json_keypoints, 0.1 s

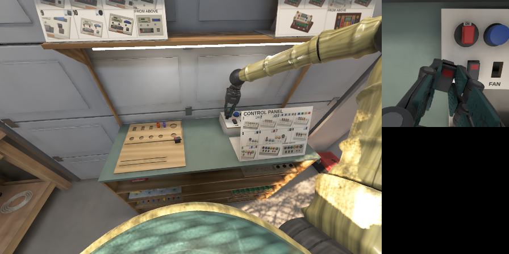R 755 -377 1005, 1 2 -100, -35 -94 -2, 21. Base. Head -10 44. Camera 131 -16 1519, 71 -12 -69, -17 -98 0
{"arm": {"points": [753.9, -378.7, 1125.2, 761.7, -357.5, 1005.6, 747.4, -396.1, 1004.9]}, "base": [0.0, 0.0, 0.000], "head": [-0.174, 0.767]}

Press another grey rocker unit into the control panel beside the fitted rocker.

{"arm": {"points": [748.0, -433.0, 1122.7, 751.5, -417.8, 1002.9, 744.9, -446.4, 1002.6]}, "base": [-0.1, 0.0, 0.000]}
